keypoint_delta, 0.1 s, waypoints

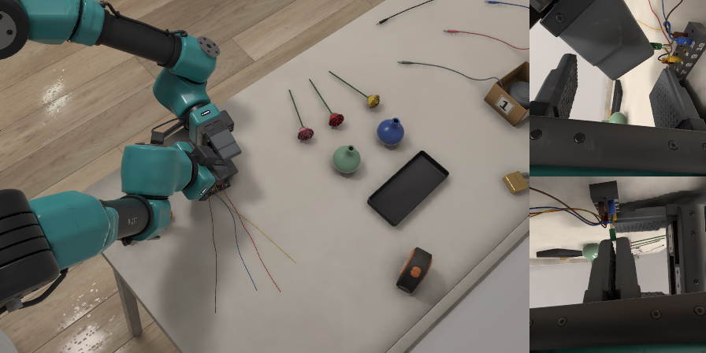R 22 1021 590, 57 71 41, -59 1 81, 3. L 44 1022 614, 54 7 -84, 0 100 9, 73. Camera 1860, 10 86 50, 99 -11 0

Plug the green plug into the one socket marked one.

R500501503496499505501499497 L504495502499503501499503498
